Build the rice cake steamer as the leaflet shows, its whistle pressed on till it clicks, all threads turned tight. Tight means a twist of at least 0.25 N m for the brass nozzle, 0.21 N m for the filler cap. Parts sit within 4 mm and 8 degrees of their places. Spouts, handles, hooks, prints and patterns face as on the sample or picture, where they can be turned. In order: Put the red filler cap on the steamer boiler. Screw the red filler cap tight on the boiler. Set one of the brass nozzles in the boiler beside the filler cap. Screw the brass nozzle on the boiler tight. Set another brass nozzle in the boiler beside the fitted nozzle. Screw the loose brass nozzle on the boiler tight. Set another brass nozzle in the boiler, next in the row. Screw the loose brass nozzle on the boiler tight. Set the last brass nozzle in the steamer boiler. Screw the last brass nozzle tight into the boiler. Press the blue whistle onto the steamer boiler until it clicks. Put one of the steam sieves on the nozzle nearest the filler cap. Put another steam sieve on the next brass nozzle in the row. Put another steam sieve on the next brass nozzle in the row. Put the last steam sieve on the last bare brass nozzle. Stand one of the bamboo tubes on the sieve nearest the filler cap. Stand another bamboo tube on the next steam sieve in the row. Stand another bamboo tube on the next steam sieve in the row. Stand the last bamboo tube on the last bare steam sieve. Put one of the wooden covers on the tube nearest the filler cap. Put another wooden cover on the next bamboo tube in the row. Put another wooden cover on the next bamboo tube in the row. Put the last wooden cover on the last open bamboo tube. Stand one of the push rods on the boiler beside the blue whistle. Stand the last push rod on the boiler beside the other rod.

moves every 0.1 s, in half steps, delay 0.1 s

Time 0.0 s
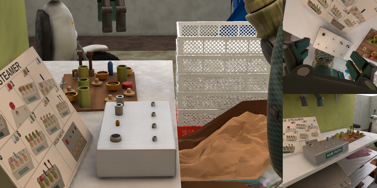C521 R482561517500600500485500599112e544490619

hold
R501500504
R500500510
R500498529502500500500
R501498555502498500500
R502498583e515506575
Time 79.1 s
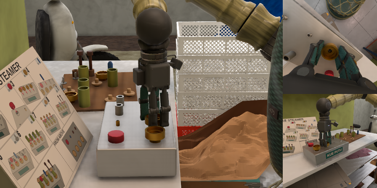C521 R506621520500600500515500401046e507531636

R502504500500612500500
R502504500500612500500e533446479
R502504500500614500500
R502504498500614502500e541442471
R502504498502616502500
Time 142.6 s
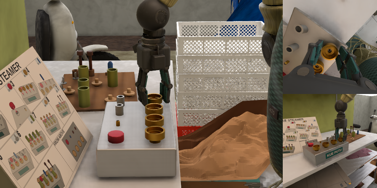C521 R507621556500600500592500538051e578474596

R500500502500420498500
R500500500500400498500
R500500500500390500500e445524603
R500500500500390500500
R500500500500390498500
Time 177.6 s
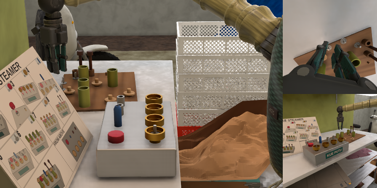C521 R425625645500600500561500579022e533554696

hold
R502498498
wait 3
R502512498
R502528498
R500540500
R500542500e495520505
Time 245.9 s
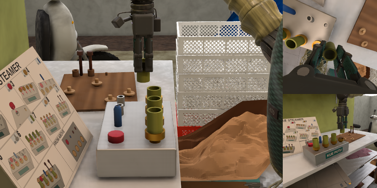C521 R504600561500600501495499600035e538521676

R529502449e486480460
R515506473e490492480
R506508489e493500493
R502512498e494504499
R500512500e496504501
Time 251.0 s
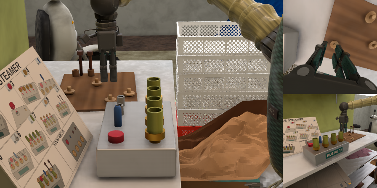C521 R471623607501600499495501600027e543549701

R487538517e497518507
R497526505
R500512498
R500504498
hold
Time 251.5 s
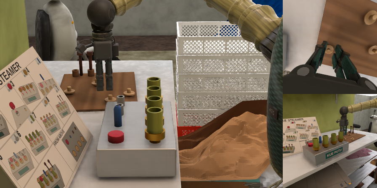C521 R469629610500600500495500600027e543552702

hold
hold
R502508498
R502520498
R500528500
R500530500
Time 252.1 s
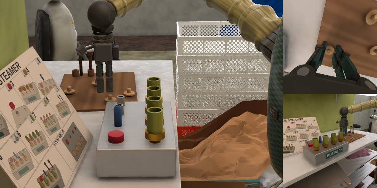C521 R469632610500600500495500600027e542552702

R502528498
R502522498
R500514500
R500508500e496510503
hold
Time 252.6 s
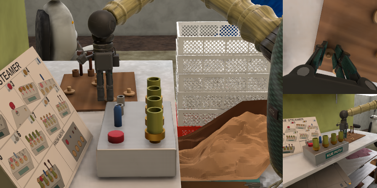C521 R469638610500600500495500600027e541554702

hold
hold
R500500498500500500490
R500500500500500500483
hold
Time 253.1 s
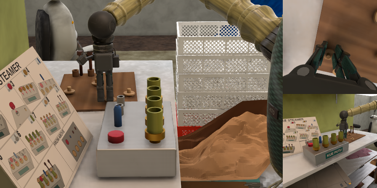C521 R469638610500600500495500600013e541554702

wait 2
R500500498500500500497
R500500498500500500497
R500500498500500500497
R502500500500500500497
R502500500500500500497
R500500500500500500497
R500498498500500500497
R500496498500500500497
R502486498500500502506
R503476495
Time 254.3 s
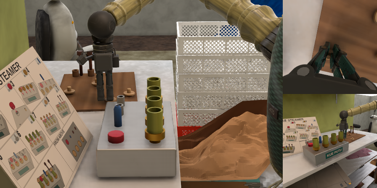C521 R469638610500600500495500600012e541554702

R506462478
R512448457
R522432428502500498500e480454461
R530420404e473442446
R533414389e472432432
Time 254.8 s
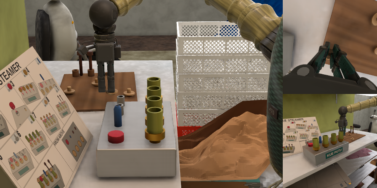C521 R472624598500600500495500600012e538543694

R534410385e475428425
R536412383e476428421
R535418381e477430417
R536432383e479438414
R535442381e478444411
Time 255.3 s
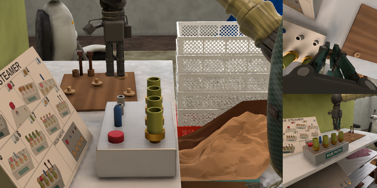C521 R482601567500600501495499600012e531524672

R536460383e476452409
R534474383e475458405
R534488385e475464405
R536494383e476468401
R535498381e477474396
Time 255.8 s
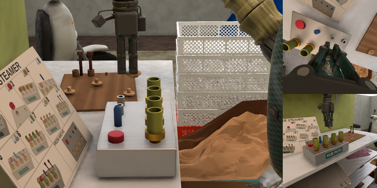C521 R491593536500600501495499600012e525512645

R534502383e481478396
R533504387e484484399
R530506396e487488403
R524508418e489494425
R515510444e492498449
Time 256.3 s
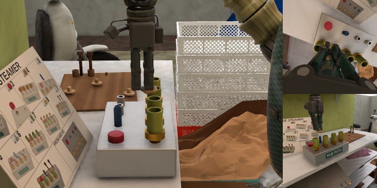C521 R500594506500600501495499600012e521508619

R507508474e495500476
R502506491e498502492
Re498502500
hold
R498500500
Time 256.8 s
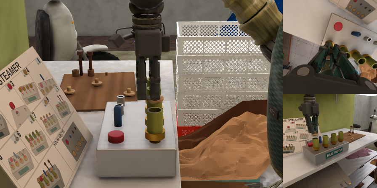C521 R502596500500600500495500600012e520508615

hold
R500500500
hold
R500502500
R500510500
R500520500
R500522500
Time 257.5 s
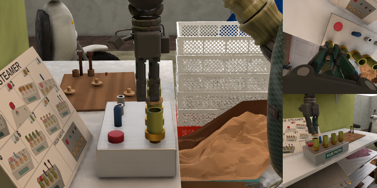C521 R502598501500600500495500600012e520508615

R500518500
R502512500
R502508500
R500506500e496506501
R500506500e494506501
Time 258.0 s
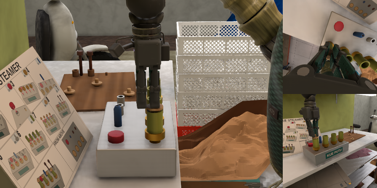C521 R502601501500600500495500600012e519509614

R500506500e496504499
R500504500e500500498
Re500500498
hold
hold
hold
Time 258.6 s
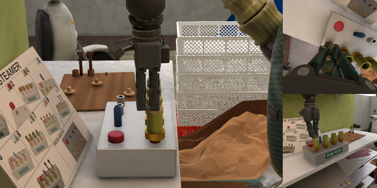C521 R502602501500600500495500600012e519510614

R502500498500500502515
hold
R500500500500500500500
hold
hold
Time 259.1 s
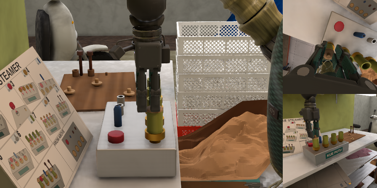C521 R502602501500600500495500600028e519509614

hold
R502490500
R500480500
R499468506e509494513
R498462519e509496525
R493474546e510498551
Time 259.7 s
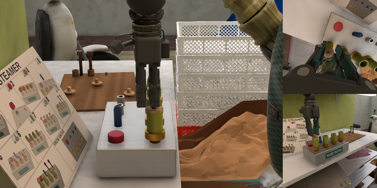C521 R502597502500600500495500600028e521508617

R491490575e513504575
R486498603e516510599
R483498618e520516612
R482498624e526520617
R484500624e529526616
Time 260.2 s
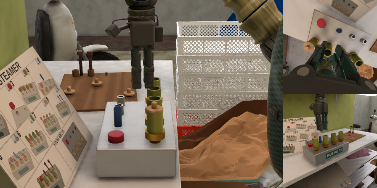C521 R498595526500600500495500600028e526511644

R484500622e533530614
R482502624e536536611
R482506624e540542608
R482512624e542548606
R482522622e540554600
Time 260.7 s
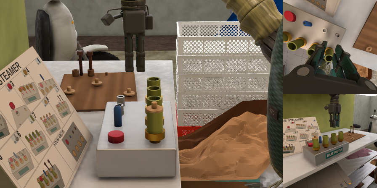C521 R493596560500600499495501600028e536523675

R482532622e542560598
R482544624e544568595
R482554622e545576591
R482564622e546582587
R482570624e549590584
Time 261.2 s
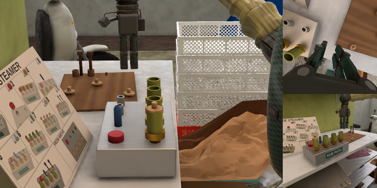C521 R488607593500600499495501600028e548543701

R483570620e550592578
R483568611
R487558586
R491546559
R496534529
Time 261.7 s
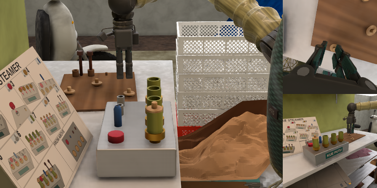C521 R484625621500600499495501600028e559563716

R498524511
R500512500
R500504498
hold
hold
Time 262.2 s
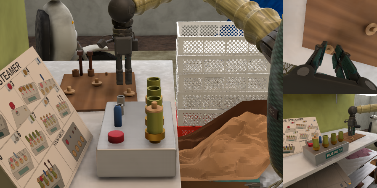C521 R484629624500600500495500600028e560564717

hold
R500508500
R502520500
R502528500
R500530498
R500526498
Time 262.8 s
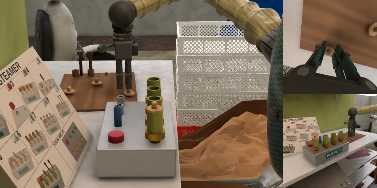C521 R484635624500600500495500600028e559565717

R500524498e496514503
R500516500
R500508500
hold
R502500498
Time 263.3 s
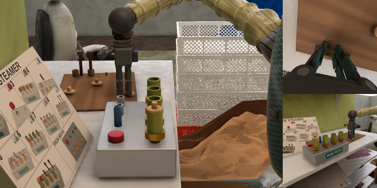C521 R484638624500600500495500600028e558567717

R502500498500500500482
hold
R500500500
hold
hold
hold
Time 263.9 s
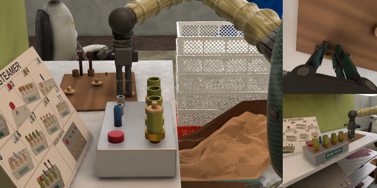C521 R484639624500600500495500600023e559567717

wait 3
R502500498500500500497
R502500498500500500497
R500500498500500500497
R500500500500500500497
R500494500500500500497
R502484498500500500497
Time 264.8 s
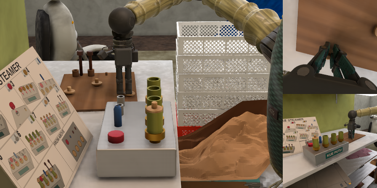C521 R484638624500600500495500600012e559567717

R502460487500500500506
R505430473
R510408447
R515398420e469424457
R517394399e460412441
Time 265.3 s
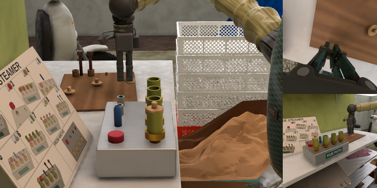C521 R486619613500600500495500600012e555555711

R519396390e460406431
R520400388e462404424
R520408386e464410420
R520434384e463420416
R520466384e460434414
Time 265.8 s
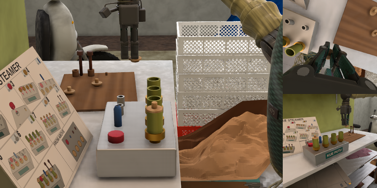C521 R491595584500600501495499600012e545530690

R520488384e456444413
R520500386e456450411
R520502386e459454406
R520504386e460460404
R520506386e462466402
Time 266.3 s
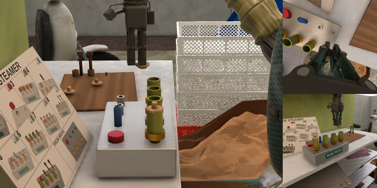C521 R497593553500600501495499600012e534516665

R518506386e464468399
R518508386e467472398
R517508393e470478402
R515508411e478486419
R510506437e484492442
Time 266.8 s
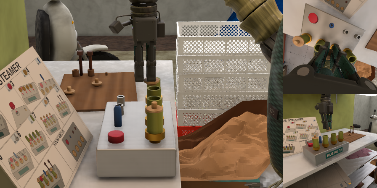C521 R501595524500600501495499600012e526509638

R507506462e489498467
hold
R499502496
hold
hold
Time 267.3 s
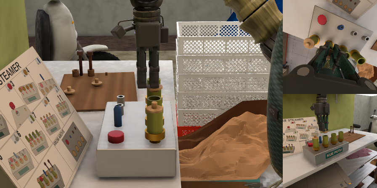C521 R502596519500600500495500600012e524508634

hold
hold
R500512502
R500522502
R500524500
R500518500
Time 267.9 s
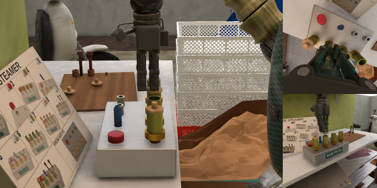C521 R502599520500600500495500600012e524509633

R502512500
R502506500
R500506500
R500506500e494506501
R500506500e494506499
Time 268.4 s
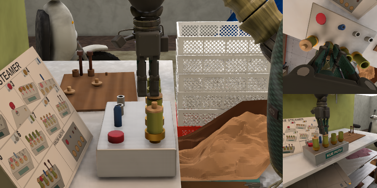C521 R502602520500600500495500600012e523510633

R500506500e498504498
Re500502498
hold
hold
R500500498500500500515
hold
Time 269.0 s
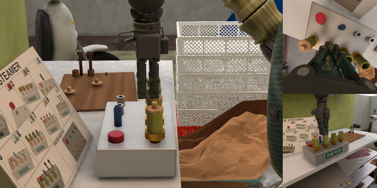C521 R502602520500600500495500600012e523510633

R500500500
hold
hold
hold
R500490500
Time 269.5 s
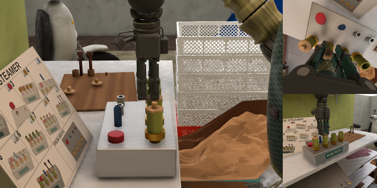C521 R502602520500600500495500600027e523510633

R500480500
R497466505
R493462514e510496518
R478474535e505508538
R463492558e505518554
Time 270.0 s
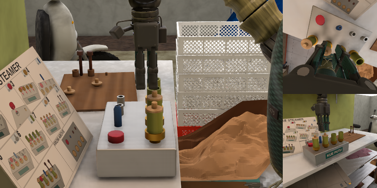C521 R500595523500600500495500600028e525509638

R447500582e506526572
R442502595e508532582
R438508600e510536582
R436512600e512538579
R436518600e511540573
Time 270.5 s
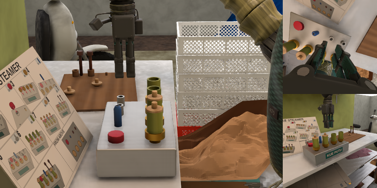C521 R482597551501600499495501600028e527519659

R436522600e510542571
R437530602e511544567
R435536605e511546563
R436540600e509546557
R436544600e509548553
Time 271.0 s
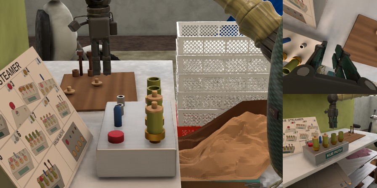C521 R467605576501600499495501600028e530531677

R436546600e510548551
R436548600e509546545
R437548602e508546541
R434546601e507544537
R435544603e507542533
